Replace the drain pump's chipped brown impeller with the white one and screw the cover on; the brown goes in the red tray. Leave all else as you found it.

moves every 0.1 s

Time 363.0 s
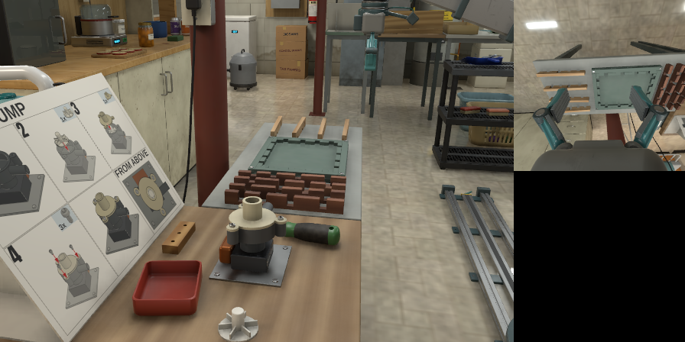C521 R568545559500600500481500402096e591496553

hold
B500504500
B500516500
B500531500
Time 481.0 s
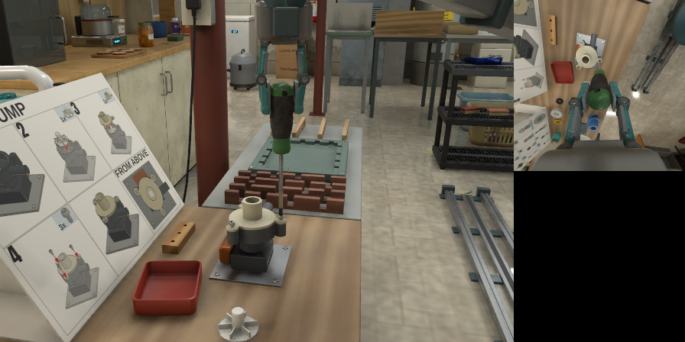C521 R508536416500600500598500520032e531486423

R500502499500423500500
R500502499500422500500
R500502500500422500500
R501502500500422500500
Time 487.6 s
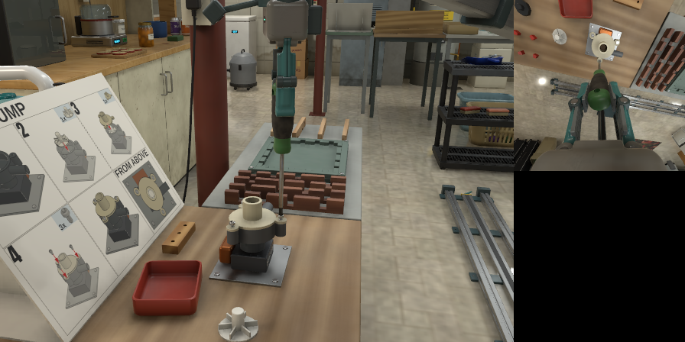C521 R508535415500600500490500599032e531486422

hold
R499498500
R499495500500505500500
R499494500500525500500
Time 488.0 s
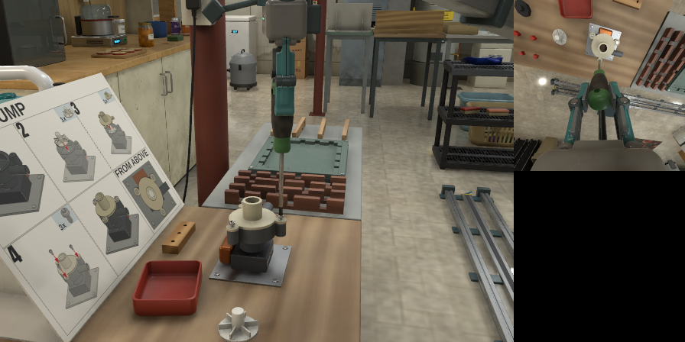C521 R508535415500600500493500600032e531485422

R499495500500549501500
R500498500500567500500
R499499500500574500500
R500500501500576500500
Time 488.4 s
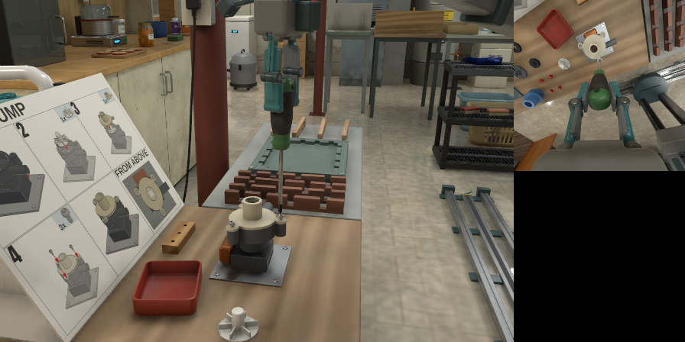C521 R508534415500600500562500579032e531484422

R500500501500577500500
R500500501500577500500
R500499501500577500500
R500499501500577500500
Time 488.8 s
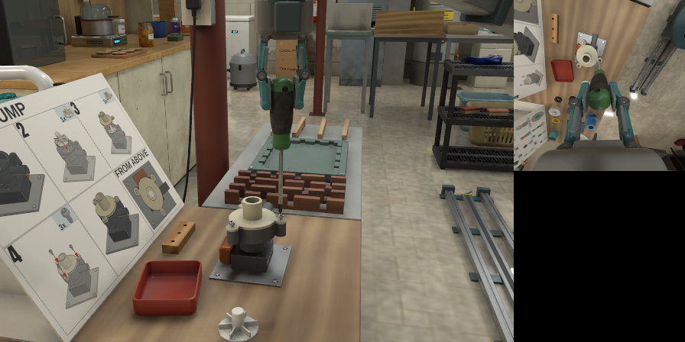C521 R508534416500600500600500501032e531484422

R500500501500577500500
R500500501500577500500
R500500501500577500500
R501500500500577500500
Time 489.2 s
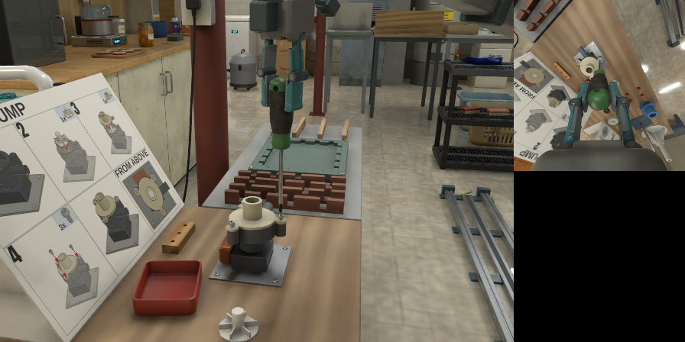C521 R508534416500600500563500423032e531484423

R501500500500577500500
R501500500500576500500
R501499500500576500500
R501499500500577500500
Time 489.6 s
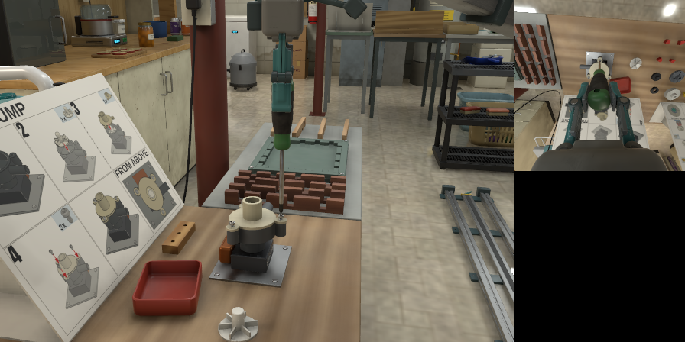C521 R508534416500600500480500402032e531484423

R501499500500577500500
R501500499500577500500
R501500499500577500500
R500500499500577500500
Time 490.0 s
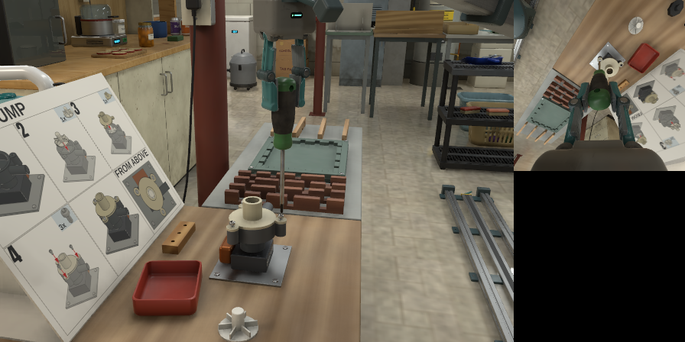C521 R509534416500600500411500454032e531484422

R500500499500573500500
R500504500500552501500
R500507500500524501500
R500506500500485500500
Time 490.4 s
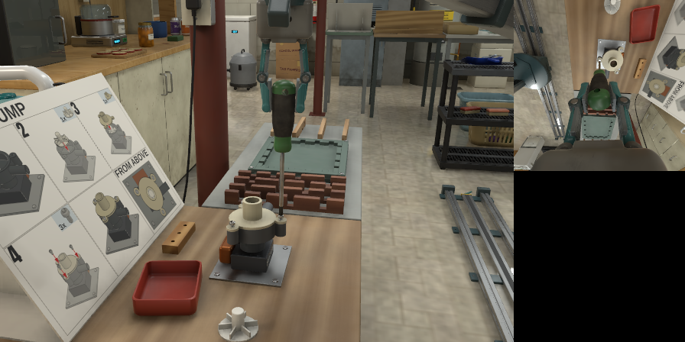C521 R509535416500600500400500506032e532485422

R500503501500454500500
R500502501500434500500
R500502501500426500500
R499502501500423500500
